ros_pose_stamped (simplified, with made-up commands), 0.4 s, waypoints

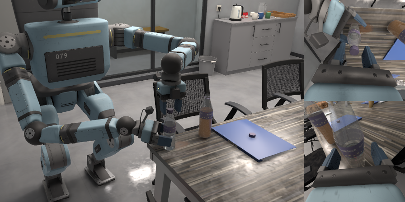R 711 153 55, 63 76 -17, 77 -64 0, 83. L 713 153 172, 0 0 -100, 22 98 0, 46. Camera 1541 -450 650, -78 49 -40, 53 85 0
right_pose: {position: {x: 0.7113, y: 0.1527, z: 0.0553}, orientation: {x: -0.692, y: -0.326, z: -0.582, w: 0.274}}
right_gripper: {position: 0.0833}
left_pose: {position: {x: 0.7128, y: 0.1530, z: 0.1716}, orientation: {x: 0.111, y: 0.994, z: -0.001, w: 0.002}}
left_gripper: {position: 0.0460}

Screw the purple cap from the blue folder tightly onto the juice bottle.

right_pose: {position: {x: 0.6920, y: 0.1295, z: 0.0614}, orientation: {x: -0.692, y: -0.327, z: -0.582, w: 0.275}}
left_pose: {position: {x: 0.7168, y: 0.1630, z: 0.2149}, orientation: {x: 0.041, y: 0.999, z: 0.000, w: 0.002}}
